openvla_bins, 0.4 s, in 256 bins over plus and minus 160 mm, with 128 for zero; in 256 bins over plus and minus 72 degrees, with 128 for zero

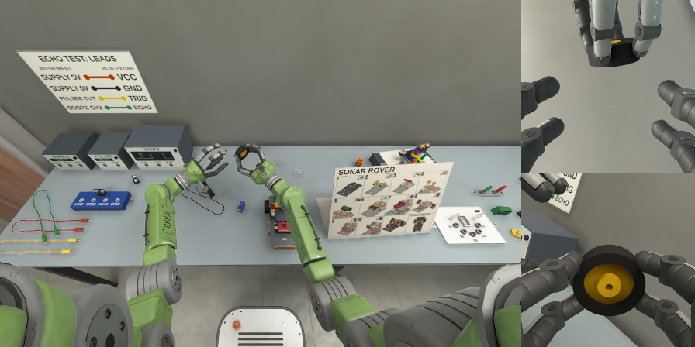R -65 -74 783, -66 -64 39, 71 -71 5, 37, tips 19 -25 146, 18 27 146, -18 27 146, -18 -26 146. L -148 -66 769, 76 -56 32, -7 41 91, 74, tips 18 45 146, 18 -45 147, -18 -44 147, -18 45 147. Base. Head 0 52. Camera 1598, 0 -62 -79

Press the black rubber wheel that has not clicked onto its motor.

117 127 126 119 105 141 45 128 128 128 128 128 128 128 128 128 128 128 128 128 128 128 128 128 128 151 128 128 128 128 128 128 128 128 128 128 128 128 128 128 128 128 128
